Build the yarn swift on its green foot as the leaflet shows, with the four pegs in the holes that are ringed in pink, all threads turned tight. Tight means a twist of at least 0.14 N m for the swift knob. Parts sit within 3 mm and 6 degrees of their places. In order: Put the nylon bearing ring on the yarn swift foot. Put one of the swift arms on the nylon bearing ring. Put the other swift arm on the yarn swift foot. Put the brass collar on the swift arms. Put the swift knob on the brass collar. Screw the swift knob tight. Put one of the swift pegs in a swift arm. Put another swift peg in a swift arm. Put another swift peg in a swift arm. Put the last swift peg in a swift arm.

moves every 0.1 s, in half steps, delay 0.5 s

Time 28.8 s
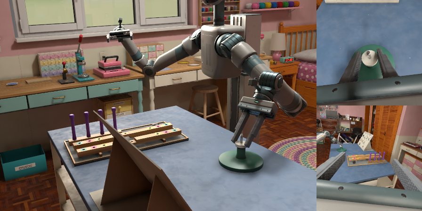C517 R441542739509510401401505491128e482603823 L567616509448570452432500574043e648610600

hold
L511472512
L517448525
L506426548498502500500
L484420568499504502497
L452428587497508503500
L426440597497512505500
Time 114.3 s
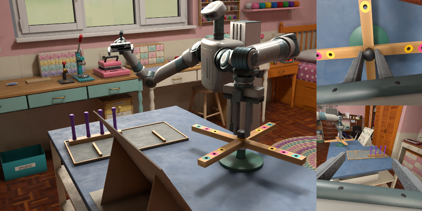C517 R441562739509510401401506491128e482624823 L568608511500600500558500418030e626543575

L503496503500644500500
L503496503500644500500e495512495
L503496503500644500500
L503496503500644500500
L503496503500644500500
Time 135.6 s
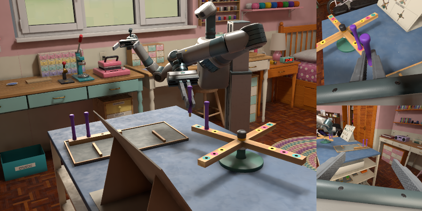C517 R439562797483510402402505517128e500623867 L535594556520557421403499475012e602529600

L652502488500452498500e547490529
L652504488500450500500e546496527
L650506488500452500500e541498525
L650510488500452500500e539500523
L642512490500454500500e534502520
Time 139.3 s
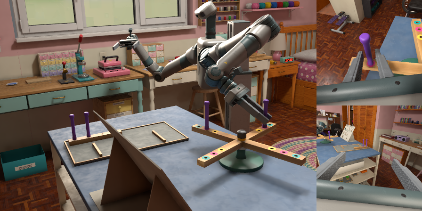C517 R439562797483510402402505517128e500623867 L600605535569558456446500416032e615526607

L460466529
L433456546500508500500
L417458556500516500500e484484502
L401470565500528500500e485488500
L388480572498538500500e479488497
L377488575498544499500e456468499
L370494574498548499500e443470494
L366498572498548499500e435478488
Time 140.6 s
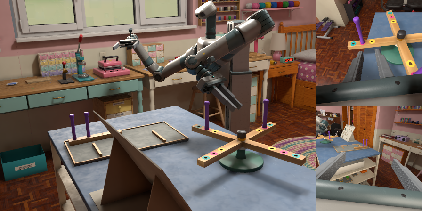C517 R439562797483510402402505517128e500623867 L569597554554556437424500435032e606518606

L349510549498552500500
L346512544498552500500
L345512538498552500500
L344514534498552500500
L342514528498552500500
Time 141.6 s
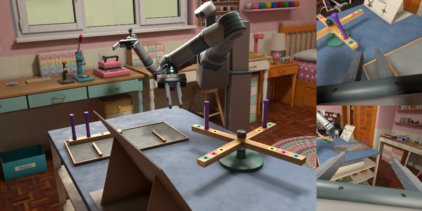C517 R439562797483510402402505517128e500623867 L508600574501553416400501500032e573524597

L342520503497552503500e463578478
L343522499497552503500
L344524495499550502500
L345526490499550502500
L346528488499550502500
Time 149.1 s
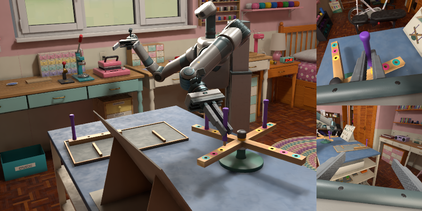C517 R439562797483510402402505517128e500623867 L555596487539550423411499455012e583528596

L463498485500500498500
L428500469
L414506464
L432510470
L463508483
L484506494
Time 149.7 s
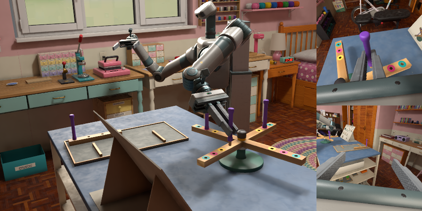C517 R439562797483510402402505517128e500623867 L556596487540550423411499454012e582528596

L496512499
L498518500
L500524502
L500524502
hold
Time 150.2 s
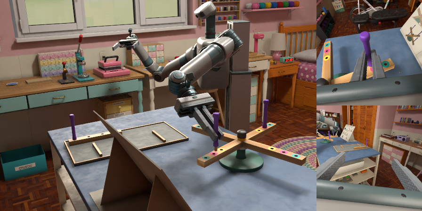C517 R439562797483510402402505517128e500623867 L542598481541550424412501453012e572539591

hold
L502500501
hold
hold
hold
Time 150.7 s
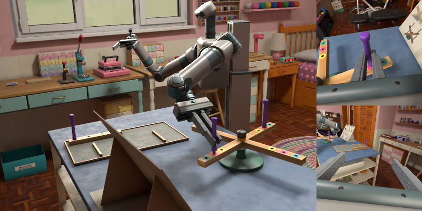C517 R439562797483510402402505517128e500623868 L542602481540549423411500454012e571541591

L502502501
L504506501
hold
L502502501500500500519
hold
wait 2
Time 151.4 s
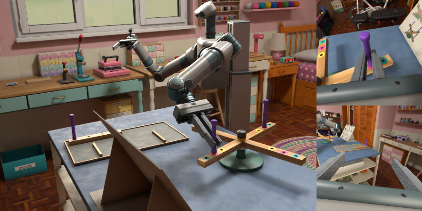C517 R439562797483510402402505517128e500623868 L542603481540550423411500454012e571542590

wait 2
L491482523
L476470545
L449458559500508500500
L423460561500518500500
L392470553500530500500
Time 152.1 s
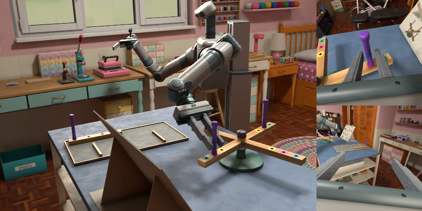C517 R439562797483510402402505517128e500623868 L542604481541550423411500454031e571542590

L370482548500540502500
L357490545500546502500
L353494548500550502500
L352496552500550500500
L354500558500552500500
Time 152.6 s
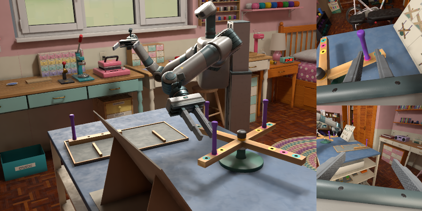C517 R439562797483510402402505517128e500623868 L530598491534549420408500461031e572536592

L355502562500552500500
L356504568500552502500
L360506573500552502500
L361508577500552502500
L364510582500552502500
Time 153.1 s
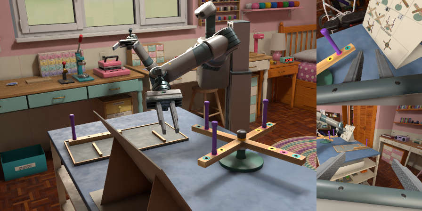C517 R439562797483510402402505517128e500623868 L500597500507550413400501493031e570536592

L367512586500552502500
L371514591500552500500
L373518594500552500500
L375520600500552502500
L380522603500552502500
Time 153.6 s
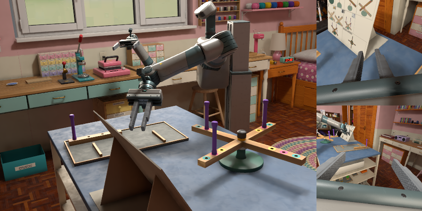C517 R439562797483510402402505517128e500623868 L471599515476550417404500528031e567540591

L383522608500552502500
L390524611500552502500e473568490
L401524606500548502500e467558494
L411522597499544502500e461522502
L417524596499542502500e451484510
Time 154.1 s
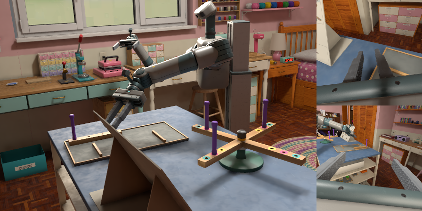C517 R439562797483510402402505517128e500623868 L445603534448550431420500560031e562548589

L415530604500544502500e438470516
L424530600500540500500
L450522571
L478510537502514500500
hold
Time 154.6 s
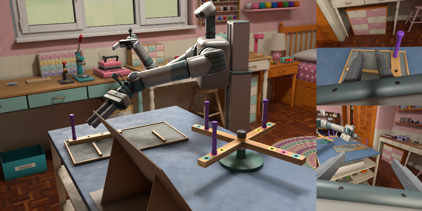C517 R439562797483510402402505517128e500623868 L424609554429550450443500582031e556555589

hold
hold
L481510490
L462522481
L448532474
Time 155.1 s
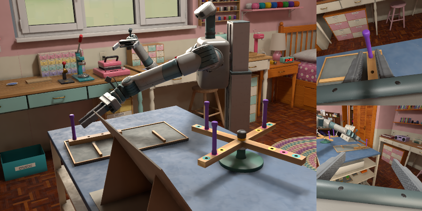C517 R439562797483510402402505517128e500623868 L414613567421550464458500591031e548551591

L449532478
L461524483
L475514490
L486506495
L496500499
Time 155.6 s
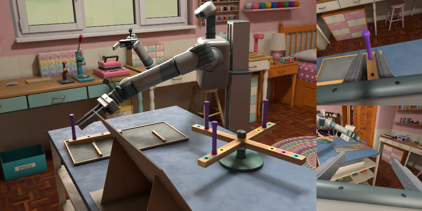C517 R439562797483510402402505517128e500623868 L409616564421550464459500591031e542550593

hold
hold
L502496501498500500468
hold
hold
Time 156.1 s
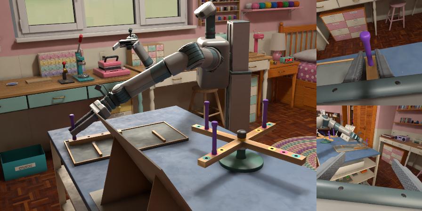C517 R439562797483510402402505517128e500623868 L404620562421550464459500591031e534550596

hold
hold
hold
L502468501
L504440501
L506414500
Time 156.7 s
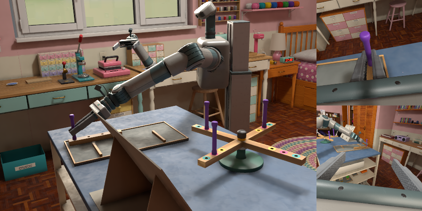C517 R439562797483510402402505517128e500623868 L403620562421550464459500591012e534550596

L517410496500496500500e514438513
L547414482500488500500e539450500
L579424469500478500500e569470487
L607436458500470500500e584474483
L622448452500468500500e586470488
L631456448500464500500e585468493
L637462446500464500500e584466497
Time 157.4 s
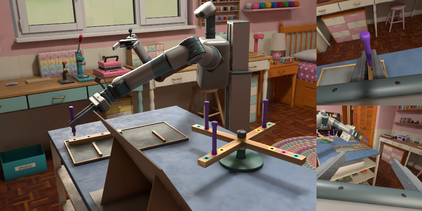C517 R439562797483510402402505517128e500624868 L405608561421550463458500591012e537541597

L639464446500462498500e581464502
L643468445500460498500
L643470445500460498500e570464509
L643472447500460498500e569460513
L645474446500460500500
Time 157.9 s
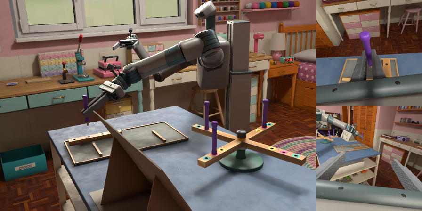C517 R439562797483510402402505517128e500624868 L426596552430549449441500581012e557535594

L645476446500460500500
L645478446500460500500
L645480446500462498500
L646482448501462498500
L646484448500462498500e546464525
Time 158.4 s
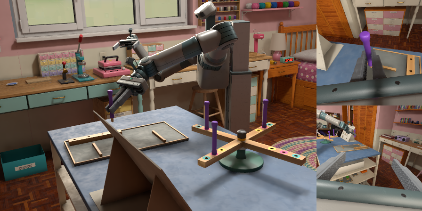C517 R439562797483510402402505517128e500623867 L454591541446550432422500563012e573527596

L646486448500460500500e543470524
L646488450500460500500e538474521
L648488448500460500500e535474522
L646490450500460498500e532476521
L646492450500460498500
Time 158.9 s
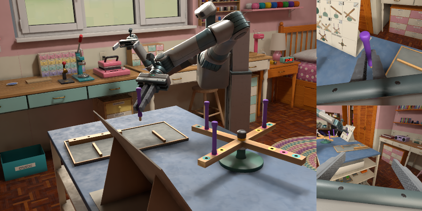C517 R439562797483510402402505517128e500624867 L483587530465550421408500540012e584518601

L647494452500462498500
L647498452500462500500
L647500454500462500500
L647502454500460500500e520498507
L645504455500462500500e517502504
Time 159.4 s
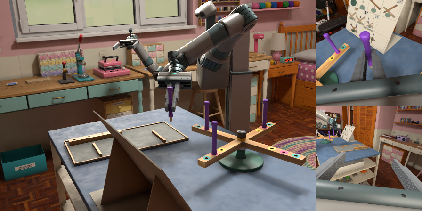C517 R439562797483510402402505517128e500623867 L513585520488550414401500514012e593513606

L645506455500462500500e516506500
L646506456500462500500e512508499
L646508456500462498500e509512494
L644510457500462498500
L644514457500462500500
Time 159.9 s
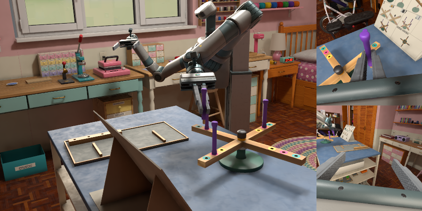C517 R439562797483510402402505517128e500623867 L542586510511550414401500487012e598511609

L644518459500462500500
L642522459500462500500
L640526460500462498500
L639530460500462498500
L633532462500464498500e496556468
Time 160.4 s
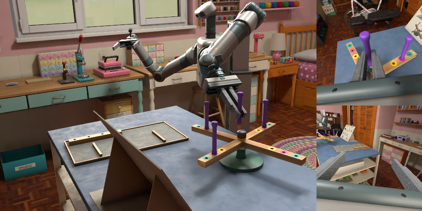C517 R439562797483510402402505517128e500623867 L571588500533550420408500462012e601513608

L596526473498474500500
L554514486
hold
L505498503
hold
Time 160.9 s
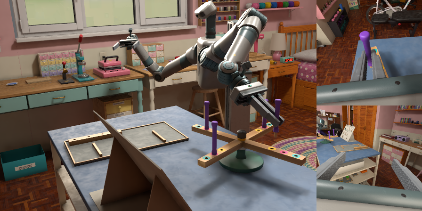C517 R439562797483510402402505517128e500623867 L600594491553550432421500439012e600521603

hold
hold
hold
L500498500
hold
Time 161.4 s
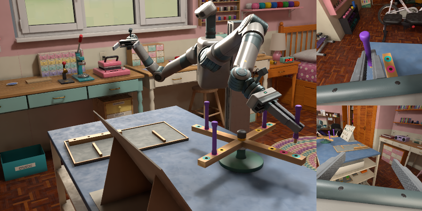C517 R439562797483510402402506517128e500623867 L610596489559550436427500432012e601524601

hold
hold
L502498501
hold
hold
L470500479
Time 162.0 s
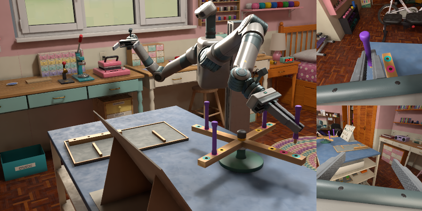C517 R439562797483510402402505517128e500623867 L609597488559550436427500432012e600525601

L440502458
L427506450
L440508458
L465506476
L483506490
L495512497
L498518500
L500524500
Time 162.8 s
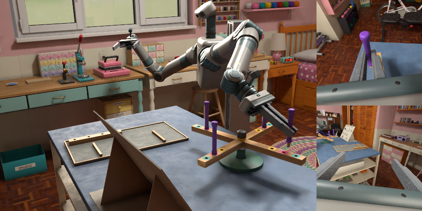C517 R439562797483510402402506517128e500623867 L600598481559550437427500432012e593532596

L502524501
L502516501
hold
hold
hold
